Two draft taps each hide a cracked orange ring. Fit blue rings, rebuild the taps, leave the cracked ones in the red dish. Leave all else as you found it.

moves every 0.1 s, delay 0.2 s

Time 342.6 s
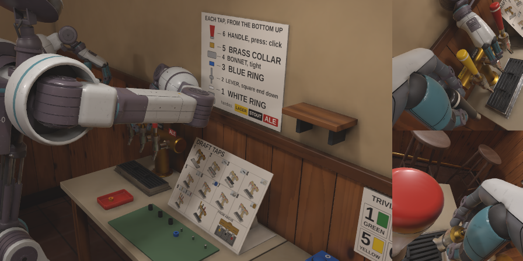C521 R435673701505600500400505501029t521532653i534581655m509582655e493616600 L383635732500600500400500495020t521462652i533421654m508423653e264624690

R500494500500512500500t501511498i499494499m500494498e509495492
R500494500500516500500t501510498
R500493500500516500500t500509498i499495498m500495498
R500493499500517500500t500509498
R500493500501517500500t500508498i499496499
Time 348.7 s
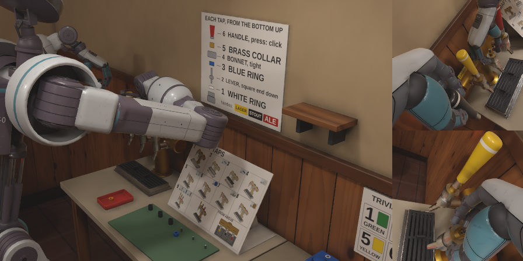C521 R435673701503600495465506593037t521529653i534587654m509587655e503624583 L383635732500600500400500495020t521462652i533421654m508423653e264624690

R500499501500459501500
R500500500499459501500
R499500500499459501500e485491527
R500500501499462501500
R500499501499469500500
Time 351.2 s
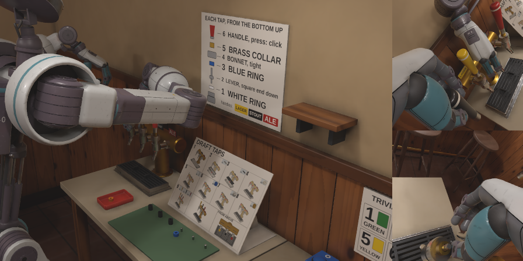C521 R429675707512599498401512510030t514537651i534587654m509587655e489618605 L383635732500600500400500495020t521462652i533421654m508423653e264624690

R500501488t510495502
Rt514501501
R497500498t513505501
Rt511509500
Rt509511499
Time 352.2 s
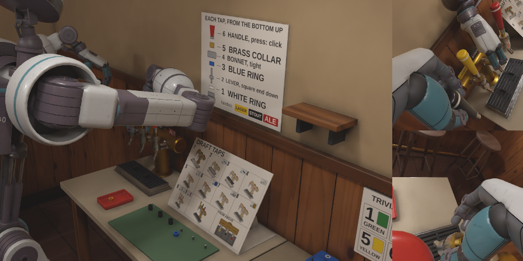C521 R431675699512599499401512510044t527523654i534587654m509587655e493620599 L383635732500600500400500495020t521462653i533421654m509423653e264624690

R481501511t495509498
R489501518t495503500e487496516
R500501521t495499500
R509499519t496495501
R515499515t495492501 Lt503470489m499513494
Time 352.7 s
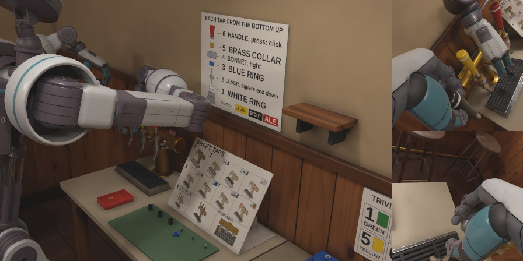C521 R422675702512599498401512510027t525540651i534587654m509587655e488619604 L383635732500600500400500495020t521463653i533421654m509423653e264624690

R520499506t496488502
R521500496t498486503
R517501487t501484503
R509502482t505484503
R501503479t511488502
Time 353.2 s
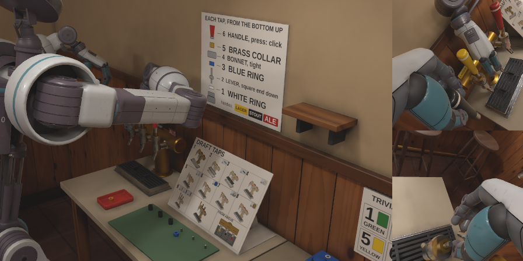C521 R429675707512599499401512510031t513537651i534587654m509587655e489619604 L383635732500600500400500495020t521462653i533421654m509423653e264624690

R495503479t513497501e512502487
R489502483t512504500
R483501488t508509500
R481501499t503510499
R483501510t500510499
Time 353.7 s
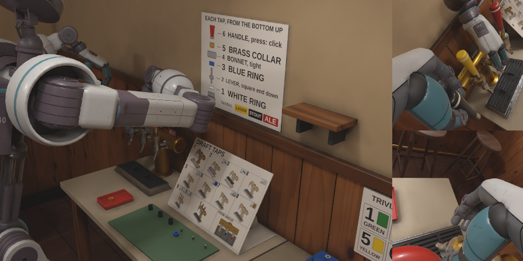C521 R429676697512599499401512510048t525519654i534587654m509587655e494620598 L383634732500600500400500495020t521462653i533421654m509423653e264624690

R490500518t497509499
R499500522t494507499
R508500522t488503500
R516500519t489496501
R522501509t487491502e501495501
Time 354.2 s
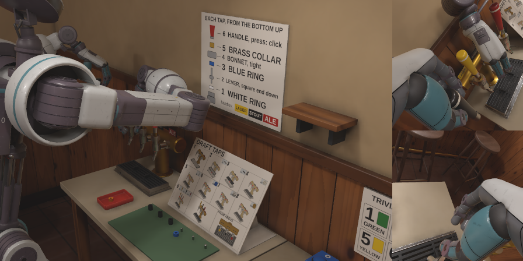C521 R422675703512599498401512510029t533538652i534587654m509587655e487620605 L383634732500600500400500495020t521462653i533421654m509423653e264624690

R524501497t491487502e509496492
R520501487t495484502
R510502481t500484502
R501502479t507488502
R496502481t511496502
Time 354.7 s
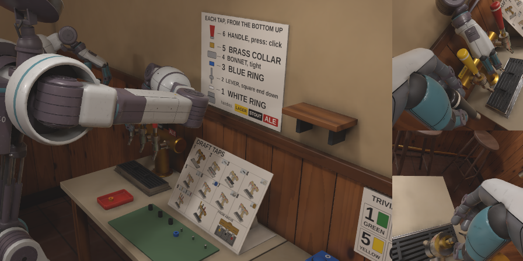C521 R431675705512599499401512510037t510530652i534587654m509587655e491619603 L383635732500600500400500495020t521462653i533421654m509423653e264624690

R489502485t513503501
R483502488t511509501
R480501497t509513500
R481500509t504515499
R488499518500500501500t499514498e487496516
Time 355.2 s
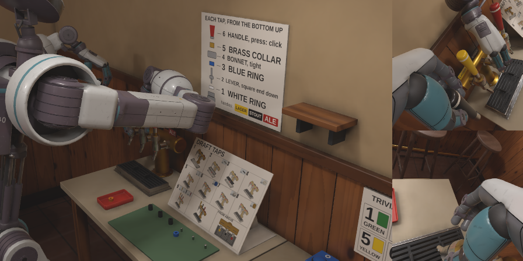C521 R427676697512599499401512510050t524517655i534587654m509587655e493621599 L383635732500600500400500495020t521462653i533421654m509423653e264624690

R497499523500500502500t495513498
R507499524500499502500t492509499
R516498522501499502500t487504500
R524500513501499502500t487495501
R529501501501499503500t486490501
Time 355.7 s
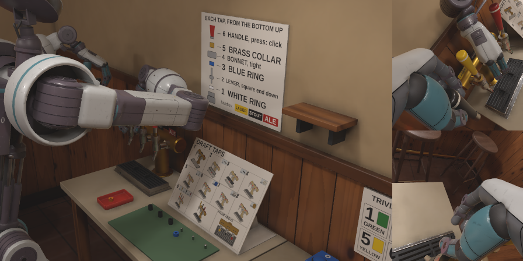C521 R423675705510599498401510511026t533541651i534587654m509587655e487620606 L382634732500600500400500495020t521462653i533421654m509423653e263624690

R528500488500499503500t489485502
R524499477500500502500t494483502e520503477
R514499479500500502500t501485502e517501480
R506499489t504491502
Rt506499501
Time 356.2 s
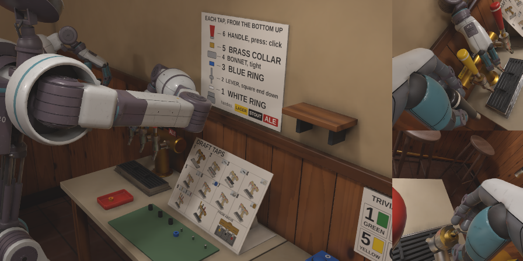C521 R435674702506600499401506510038t514529652i534587654m509587655e493621598 L383635732500600500400500495020t521462653i533421654m509423653e264624690

Rt506503500m500499499
Rt504505500
hold
Rt501502500
hold
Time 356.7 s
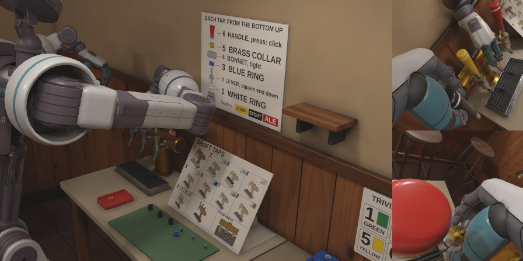C521 R435674701505600499401505510039t521528653i534587654m509587654e494621598 L383635732500600500400500495020t521462653i533421654m509423653e264624690

R500500500
hold
hold
hold
Rt500502500i500499500m500498500
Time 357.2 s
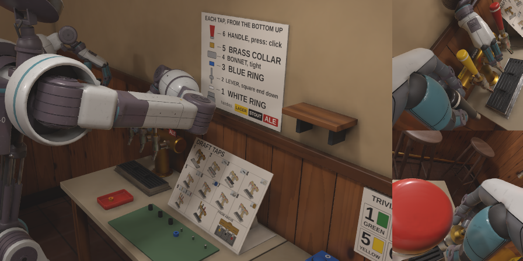C521 R435674701505600499401505510038t521529653i534587654m509587654e494621598 L383635732500600500400500495020t521462653i533421654m509423653e264624690

Rt500504500i500496500m500496500 Lt504470489
Rt500504500i500492500
Rt500504500i500497500m500501500
Rt500501500i500501500m500499500
Rt501515497i499496499m500493498
Rt502523493i498491497m499488496
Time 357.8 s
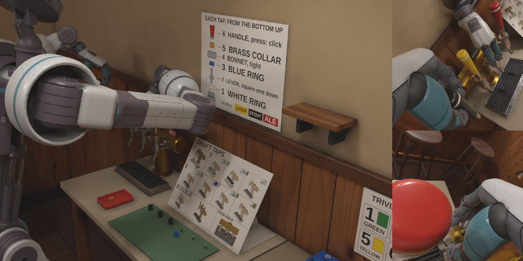C521 R435674701505600499401505510033t521532653i534584654m509586655e494621598 L383635732500600500400500495020t522462653i533421654m509423653e264624690

Rt502519495i498491498m499490497
R500500500500502500500t502521494i498490497m499489496
R500500500500506500500t502521493i499489497m500488496
R500500500501512500500t502524492i499488497m500487495
R500500500501521500500t503528490i498486496m500485494
R500499500500529500500t504531489i498485496m499483494
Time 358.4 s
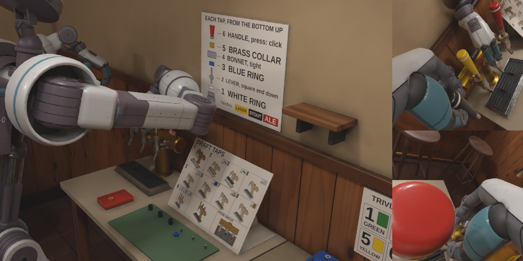C521 R436674701505600498401505516029t521535653i534583654m509585654e495621596 L383635732500600500400500495020t522462653i533421654m509423653e264624690

R500499501500532500500e516497479
R501499501501532500500t508530489
R501499501501532500500i497487496
R501499502501529500500
R501499502501522500500t511529490i497488496
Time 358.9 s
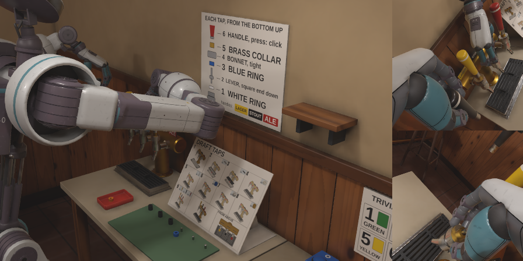C521 R435674700504600496423506563027t516536652i535581654m509585654e503621586 L383634732500600500400500495020t522462653i533421654m509423653e264624690

R502499502501515500500t513528491i497489497m499484494
R501500501500494500500
hold
Rt514528490
R500500500
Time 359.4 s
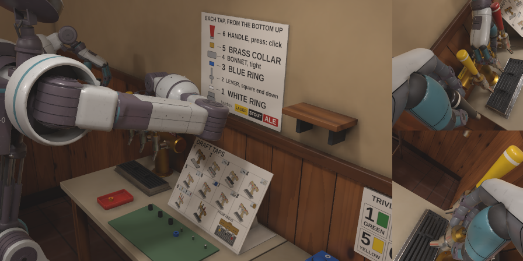C521 R435674701503600495434506575027t516536652i535581654m509584654e503621585 L383634732500600500400500495020t522462653i533421654m509423653e264624690

hold
Rt507516496i498493498m500491497
R500500500500499500500t501501500i500499500m500499500
R500500500500497500500t500499500i500501500m500501500
R500500500500496499500
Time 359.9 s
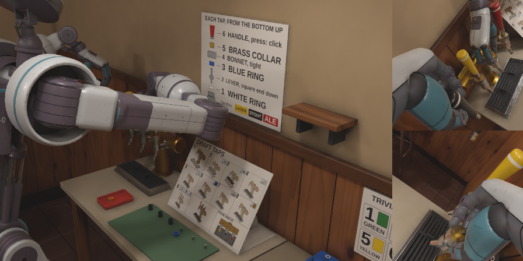C521 R435674701503600495433506574027t517535652i535582654m509584654e503621585 L383635732500600500400500495020t522462653i533421654m509423653e264624690

R500500500500496499500t501500500i500501500m500501500
R500499500499496500500t501500500i500501500m500501500
R500495500499496500500t501496500i500504500m500504500 L504499497
R500486500500498500500t503490500i499509500m500509500 L511499491500499500500
R501477500t503491500m500507500 L520499482500498500500
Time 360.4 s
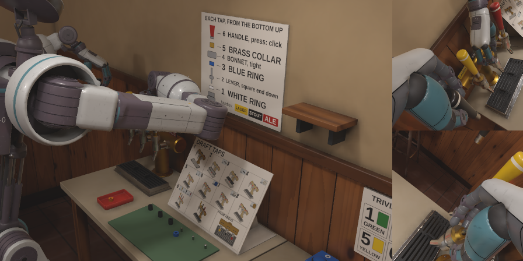C521 R435674701504600495428506569032t517533653i535584654m508587655e503621586 L383635732500600500400500495020t522462653i533421654m509423653e264624690

R504471500500503500500t503495500i499504500m500503500 L530499473500498500500
R512468500500506501500t502499501m500498500e508481496 L537498467500497500500
R526467500501510501500 L541498466500496499500
R539471496501514501500 L543500467500496499500
R547481489501516501500 L545503469500497500500
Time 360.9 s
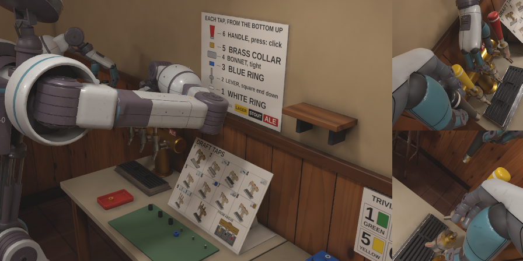C521 R439660701503600496431506572047t521524653i534592654m509593654e506612584 L397634720500600500400499491020t522462653i533421654m509423653e275628695

R548491479501518500500 L547505472500497500500
R543502469502519500500e522498452 L549507476500497499500
R534509461502519500500e521501446 L547508479500497499500
R524514453501518500500e517505444 L542508483500497500500
R515516450501518500500e513507444 L534507488501498500500
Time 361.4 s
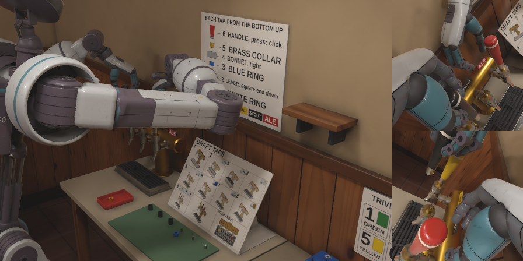C521 R462655691501600497458503591047t521525654i534591654m509592654e517610562 L422637706500600499401500485020t522462653i533421654m509423653e301639701

R509516449501518500500e510508444 L521507494
R507517448501518500500e507509446 L509507497500499499500
R507514449501518500500e504507448 L502503499
R507511456500515500500e502505455
R507507468500511500500e500502467
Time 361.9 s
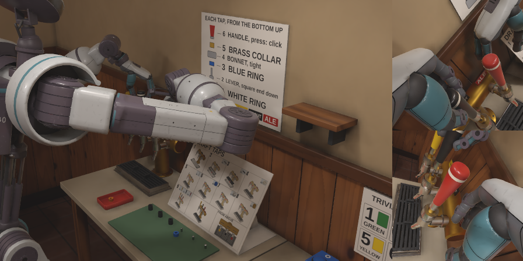C521 R469663665501600500490500600047t521525654i534591654m509592654e523615533 L435641701500600499402500482020t522462653i533421654m509423653e311643702

R506506480500507500500e500501480
R503503492
hold
hold
R499500500499500500500
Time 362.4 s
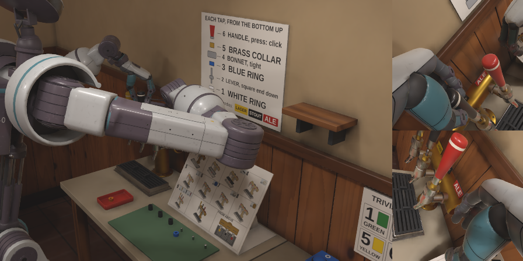C521 R472666652500600501506499600047t521525654i534591654m509592654e523615523 L435641701500600500402500482020t522462653i533421654m509423653e311643702

hold
hold
hold
hold
R499500501
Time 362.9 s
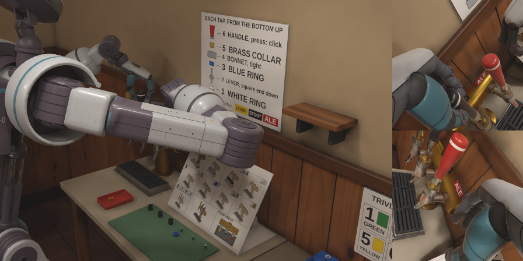C521 R472666652501600500505500600047t521525654i534591654m509592654e523615523 L435640701500600500402500482020t522462653i533421654m509423653e311643702

hold
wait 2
L500500500
L501502501
R500501500 L501503501
L500504500
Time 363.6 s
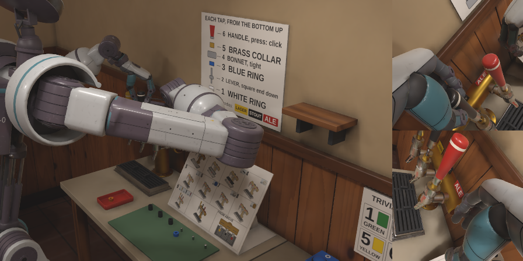C521 R472666652501600500505500600047t521525654i534591654m509592654e523615523 L435641701500600500402500482020t522462653i533421654m509423653e311643702

R500500500 L500505500
L500505500
L500505500
L500505500
L500505500
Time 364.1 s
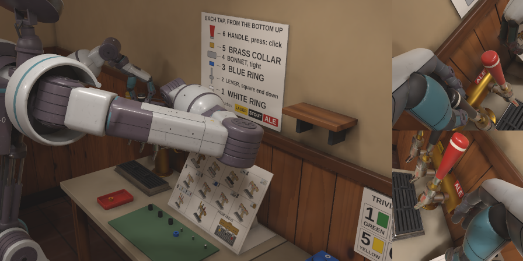C521 R472666652501600500505500600047t521525654i534591654m509592654e523615523 L435643702500600500402500482020t522462653i533421654m509423653e310644701

L500505500
L500505500
L500505500
L500505500
L500505500
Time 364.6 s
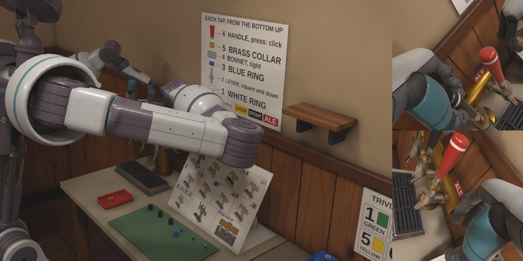C521 R472666652501600500505500600047t521525654i534591654m509592654e523615523 L435646701500600500402500482020t522462653i533421654m509423653e309645700

L500505500
L500505500
L500507500
L500509500
L501511500
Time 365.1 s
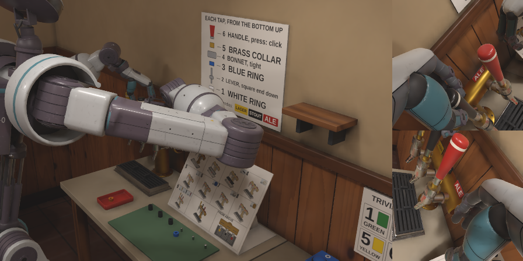C521 R472666652501600500505500600047t521525654i534591654m509592654e523615523 L435647701501600500402501482020t522462653i533421654m509424653e309646699

L501513501500500501500t503468488i498514496
L501514501
R501501502 L501501501500500500500
hold
hold
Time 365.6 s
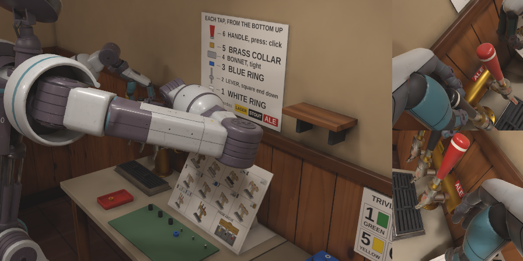C521 R471666652500600500505500600047t521525654i534591654m509592654e523616523 L435648701501600500402501481020t522462653i533421654m509423653e308646700

R501498500
hold
hold
L501500501500500501500t503471489i499513496m499512495
L501498501t502474491i499511496m499510496
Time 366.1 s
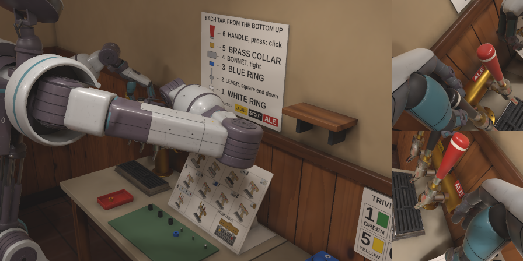C521 R472666652501600500505500600047t521525654i534591654m509592654e523615523 L435648701501600500402501482020t522462653i533421654m509424653e308646699

Lt502477493i499510497m500509497
L501498500t502479493i498509497m500507497
Lt501480494i498508498
Lt501481494i498507498m500506497
Lt501486496i499506498m500505498
L501501500t500495499i500502500m500502500
L501503501t500501500i501500500m500499500
Li500499500
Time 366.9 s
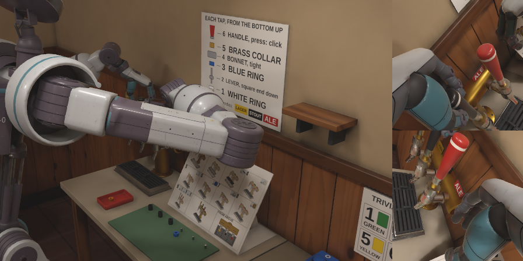C521 R472666652501600500505500600047t521525654i534591654m509592654e523615523 L435648701500600500402500482021t522464653i534421654m509423653e309646700

Lt500501500i500499500m500498500
Li500498500
L500501500t500502500i500496500m500497500
Lt500506499i500494500m500493500
Lt500507500m500493501
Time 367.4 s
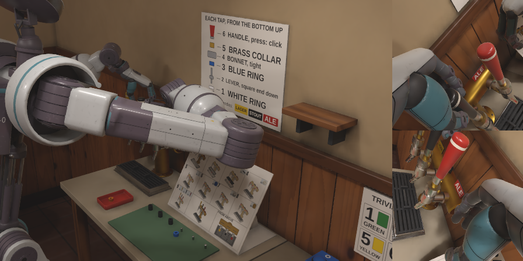C521 R472666652501600500505500600047t521525654i534591654m509592654e523615523 L435648702500600500402500482026t522466653i534418654m509421653e309646700

R500500500 Lt500504500
L500499500m500497501
L500493500t500503500i500496500m500495500
L500485500
L500480500
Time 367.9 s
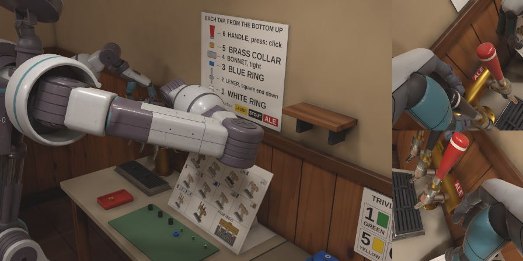C521 R472666652501600500505500600047t521525654i534591654m509592654e523615523 L435647701500600500402500482039t522472653i534413654m509413654e309646700

L500480500
L501482499
L502486496t500499500m500501500
L507488488
L514489480
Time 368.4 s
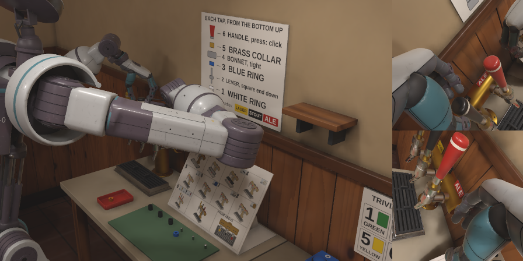C521 R472666652501600500505500600047t521525654i534591654m509592654e523615523 L436637701500600500402500482044t522474653i534410654m509409654e313642703

L525491473
L533495470
L531501469
L522507471
L510511477
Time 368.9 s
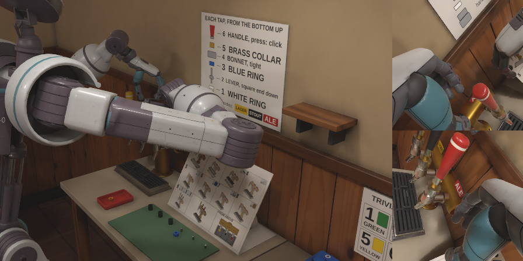C521 R472666652501600500505500600047t521525654i534591654m509592654e523615523 L448634687500600500402500481043t522474653i534410654m509410654e330643703

L502513486
L499518494
L499523498t500499500m500501500
L500522500t500496500i500504500m500504500
L501519501
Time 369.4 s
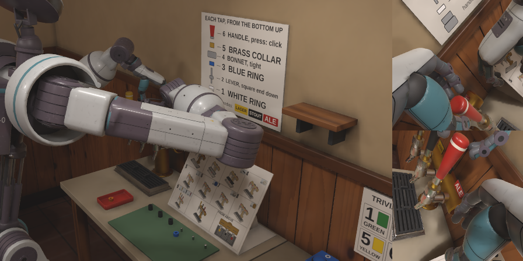C521 R472666652501600500505500600047t521525654i534591654m509592654e523615523 L451642680500600500402500481043t522473653i534410654m509411654e332648701

L500511500m500504500
Lt500501500i500499500m500499500
Lt500495499i499502500m500502499
Lt499501500i500500501m500501500
Lt499497500i500504500m500505500
